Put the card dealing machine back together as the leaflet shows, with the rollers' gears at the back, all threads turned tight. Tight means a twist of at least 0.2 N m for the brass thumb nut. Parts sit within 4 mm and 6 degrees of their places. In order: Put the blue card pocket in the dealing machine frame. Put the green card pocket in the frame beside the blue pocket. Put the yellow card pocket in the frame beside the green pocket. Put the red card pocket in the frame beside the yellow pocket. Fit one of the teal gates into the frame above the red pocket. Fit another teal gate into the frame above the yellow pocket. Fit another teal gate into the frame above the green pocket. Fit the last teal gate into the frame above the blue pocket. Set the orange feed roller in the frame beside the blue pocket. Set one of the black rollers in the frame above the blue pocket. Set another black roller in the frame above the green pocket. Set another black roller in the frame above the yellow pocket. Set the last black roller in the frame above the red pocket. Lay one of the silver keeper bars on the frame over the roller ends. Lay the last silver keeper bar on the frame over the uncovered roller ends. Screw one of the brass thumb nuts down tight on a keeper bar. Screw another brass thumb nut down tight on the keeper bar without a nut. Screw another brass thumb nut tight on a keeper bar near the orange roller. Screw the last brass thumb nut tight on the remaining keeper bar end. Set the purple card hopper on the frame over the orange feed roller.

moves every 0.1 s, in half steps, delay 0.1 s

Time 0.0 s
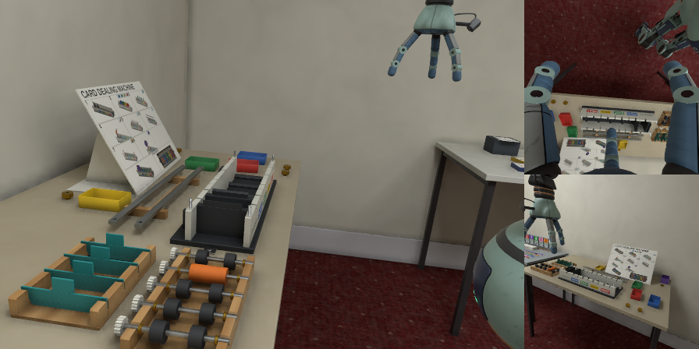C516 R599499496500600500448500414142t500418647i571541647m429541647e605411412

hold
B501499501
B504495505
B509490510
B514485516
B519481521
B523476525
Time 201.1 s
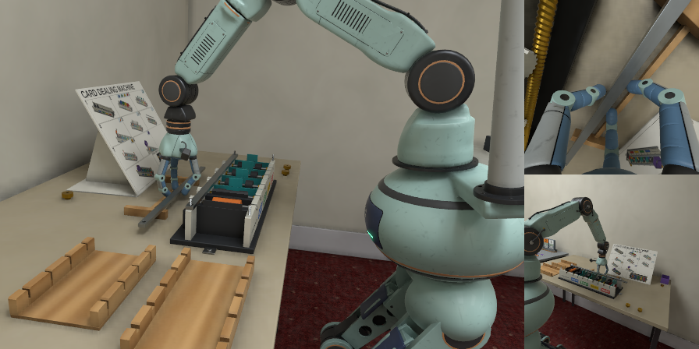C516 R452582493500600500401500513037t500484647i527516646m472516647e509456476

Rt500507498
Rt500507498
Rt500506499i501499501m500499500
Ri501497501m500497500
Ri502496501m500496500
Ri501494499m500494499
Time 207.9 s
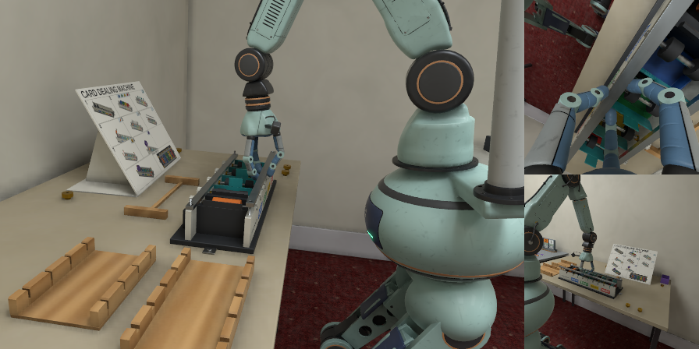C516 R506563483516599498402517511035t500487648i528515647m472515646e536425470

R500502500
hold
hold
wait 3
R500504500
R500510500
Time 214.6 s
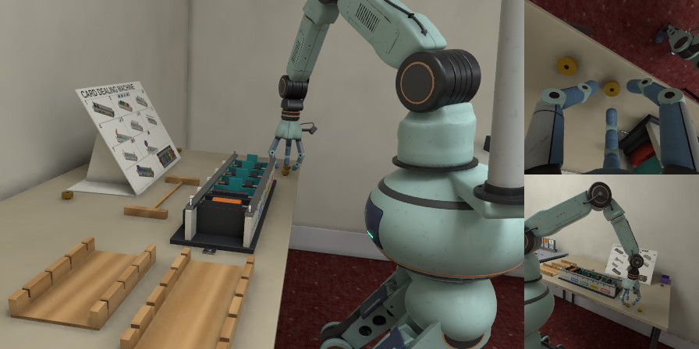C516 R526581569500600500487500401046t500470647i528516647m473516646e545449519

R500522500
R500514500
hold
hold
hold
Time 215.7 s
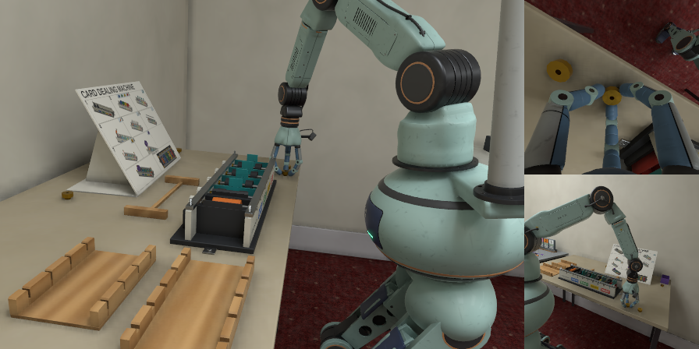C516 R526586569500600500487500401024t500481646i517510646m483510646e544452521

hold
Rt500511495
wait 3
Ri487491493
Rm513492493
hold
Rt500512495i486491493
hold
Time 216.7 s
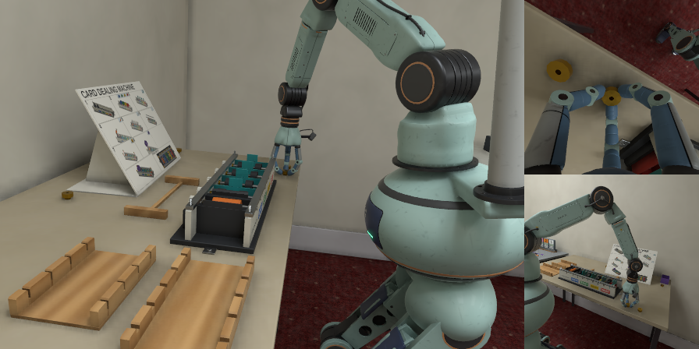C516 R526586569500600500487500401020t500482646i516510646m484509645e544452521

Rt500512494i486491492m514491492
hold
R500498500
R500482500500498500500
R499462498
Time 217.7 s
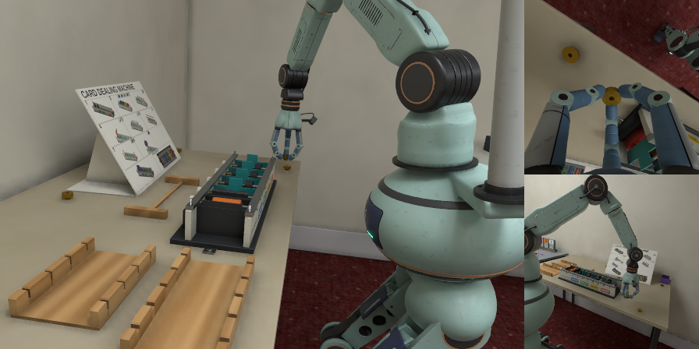C516 R524570565500600501490501401020t500482646i516510646m484509645e547441513

R465452425501484497500
R464466416499482498500
R463478419499482498500
R474496443499486498500
R484508465500492500500
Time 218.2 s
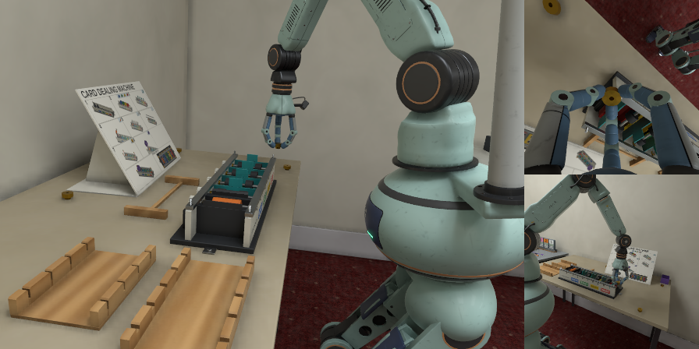C516 R516558546502600501505501400020t500482646i516510646m484509645e545429497

R493510486
R498504497498500501500
hold
hold
hold
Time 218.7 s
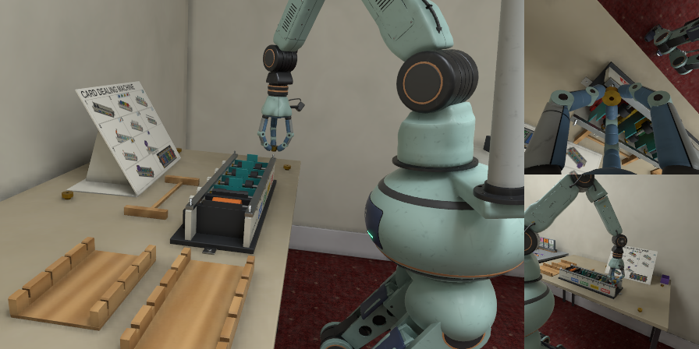C516 R514559541502600501508501400020t500482646i516510646m484509645e544429495

R500502500
R500506500499500498500
R500510500
R500510500t500512494i487489492
R500510500
R500508500
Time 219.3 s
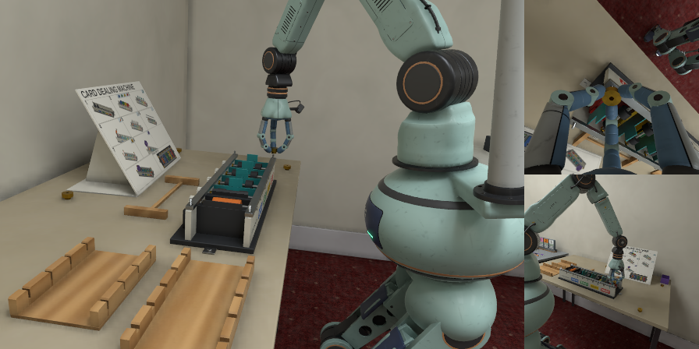C516 R514561541502600500508500400020t500482646i516509646m484509645e543430496

R500508500
R500510500t500513494i485489492m513490493
R501512502
R501510502
R501506502
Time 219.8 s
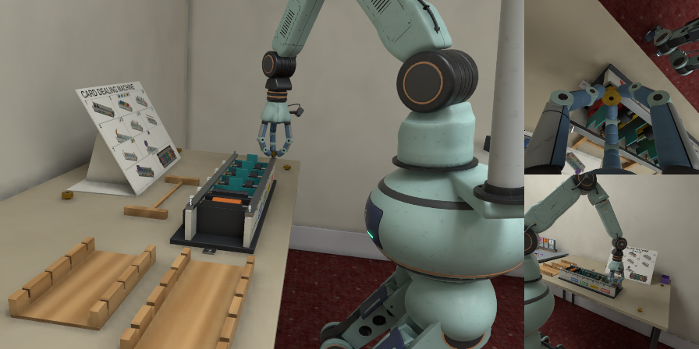C516 R514564541502600500508500400020t500482646i516509646m484509645e542432497

hold
Rt500512494i488489492
hold
Rt500512495m513491493
R501502502501502502500
R501504502499508503500
R501504502498522504500
R501504502499538503500
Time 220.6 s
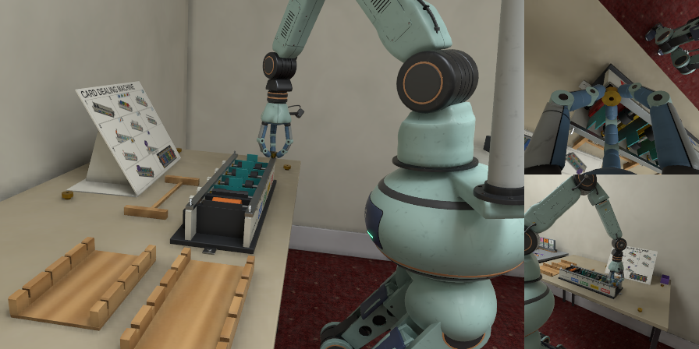C516 R514564541501600500506500400020t500482646i516509646m484509646e542432498

R501504502501560502500
R501504502500584500500
R501504502498602501500t500511495i488490493m512490493
R500504500498606501500
R500504500500606500500
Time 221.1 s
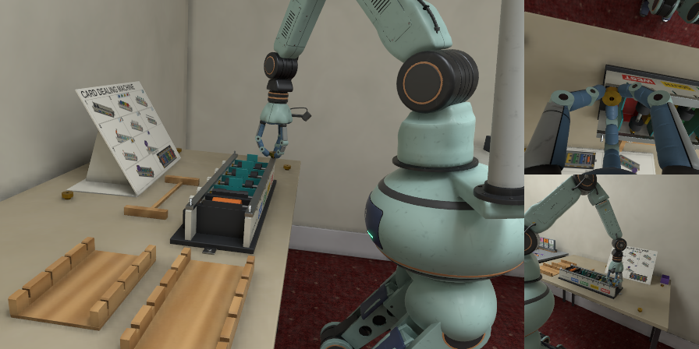C516 R513564541500600500446500416020t500482646i516509646m484509646e543432498

R501504502500606500500i487491493
R500502500498606501500
R502502499498606501500
R502504499500606500500
R500504500500608500500
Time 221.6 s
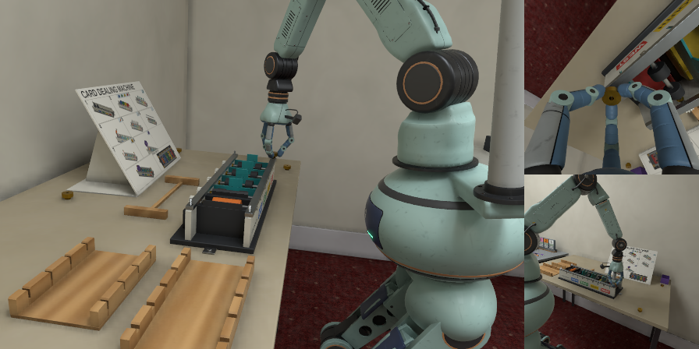C516 R514564541500600500400500496020t500482646i517509646m484509645e543432498

R500502500498604501500
R500502500498606501500
R500504500500606500500
R500502500500606500500
R500502500501606502500
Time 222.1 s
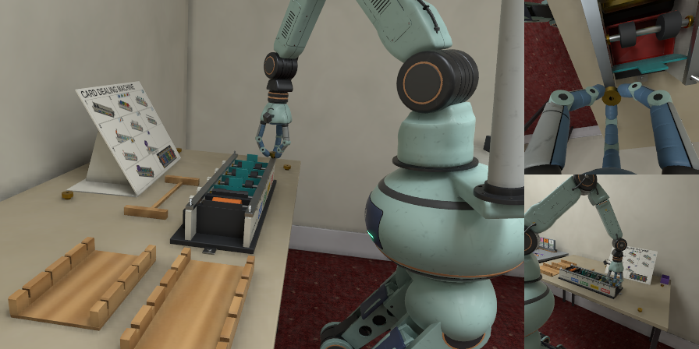C516 R514564541500600500441500581020t500482646i516509646m484509645e542432498

R500502500501606502500
R500502500500606500500
R500502500498604501500
R498502501501602502500
R498502501500604500500
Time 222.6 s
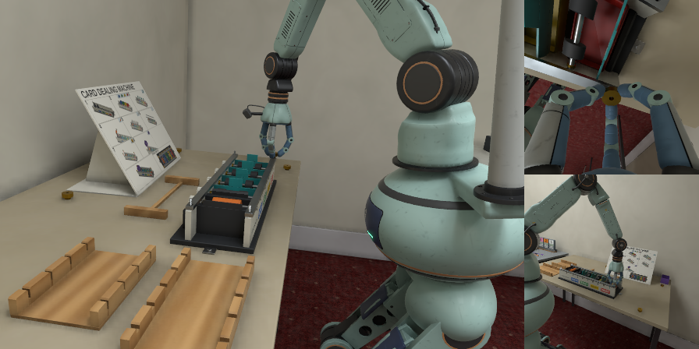C516 R514564541500600500534500594020t500482646i516509646m484509645e543432498

R498502501500604500500
R498502501500606500500
R498502501501606502500
R498502501501606502500
R498502501500604500500
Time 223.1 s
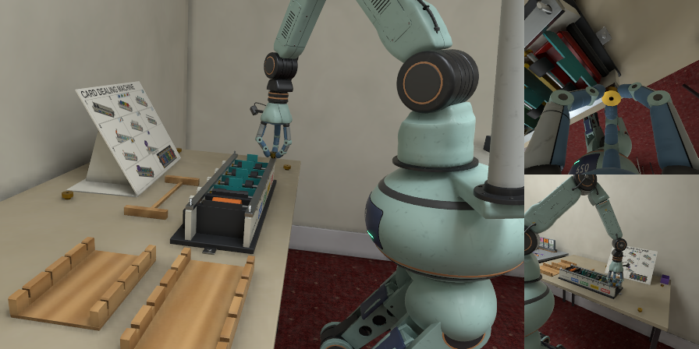C516 R514565541500600500594500534020t500482646i516509646m484509645e543432498

R498502501500604500500t500512494i487492493m511490493
R498502501500594500500
R499502503500574500500
R501502502500548500500t500512494i487490492m512489492
Rt500513494i486490492m513489492
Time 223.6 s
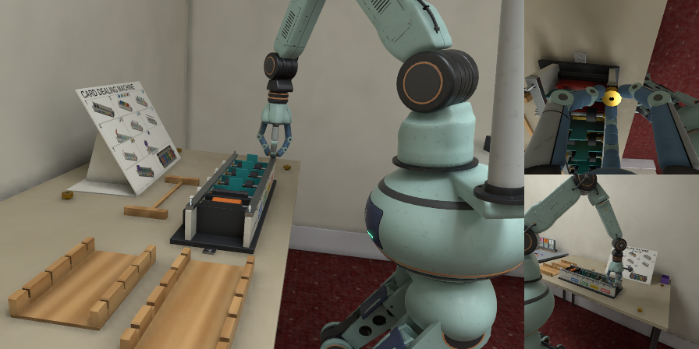C516 R514565541500600500582500442020t500482645i515510646m484509646e542432498

R498502501500504500500i486489492m514489492
Rm515489492
hold
R500500500500500500500
hold
hold
hold
R500500500
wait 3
Rt500510495i490492494m510493494
R499502503500494500500t500503499i497498499m503498499
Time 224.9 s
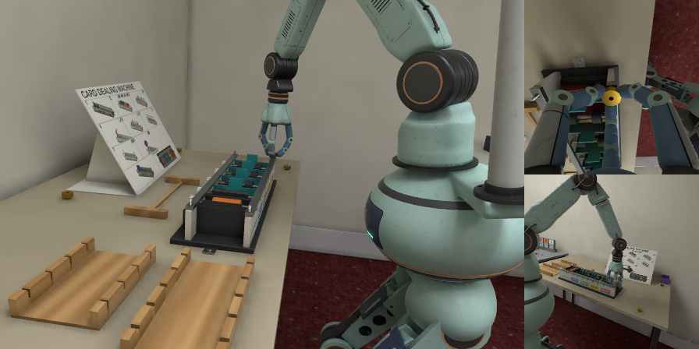C516 R514564541500600500576500434020t500482646i515509646m484508646e543432498

R499502503500474500500t500499500i501501500m499501500
R498502501500452500500t500496500i503501500m497501500
R500502500500426500500t500495500i505501500m497502500
R500502500500402500500
R500500500502392499500i503501500m498502500
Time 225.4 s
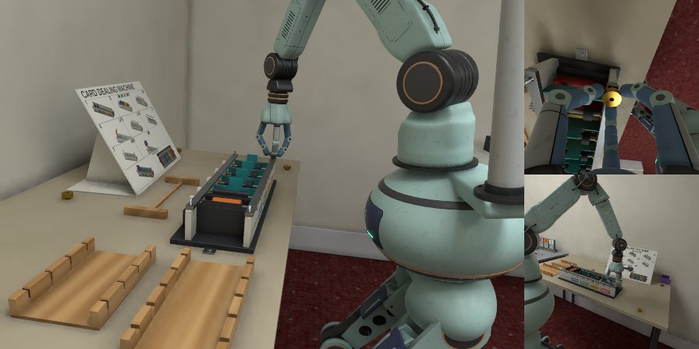C516 R514565541500600500593500464027t500478646i518511646m481510646e542432498

R500500500502388499500t500498500m498502500
R500500500500390500500i502501500
R500500500500388500500t500498501
R500500500500388500500
R500500500499390498500m499501501
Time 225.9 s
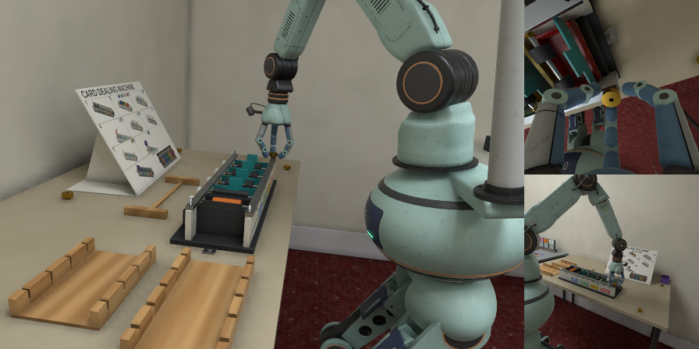C516 R514565541500600500579500561034t500475646i522513646m478512646e542432498

R500500500499390498500
R500500500500390500500
R500500500500390500500
R500500500500388500500
R500500500500390500500
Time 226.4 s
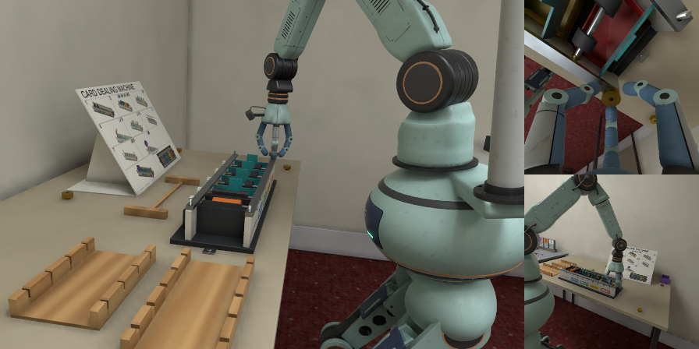C516 R514565541500600500489500599036t500474647i522513646m477513647e542432498

R500500500502388499500
R500500500502390499500
R500500500500390500500
R500500500499390498500
R500500500499388498500
